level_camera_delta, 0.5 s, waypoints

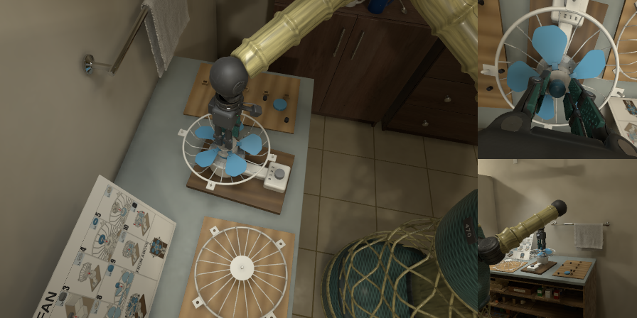R -4 750 511, -1 100 -1, -39 -1 -92, 36. Base. Camera 939, 3 86 50, 100 -4 0

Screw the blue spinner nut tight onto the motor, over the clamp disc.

R500500501500475500500 B500500500
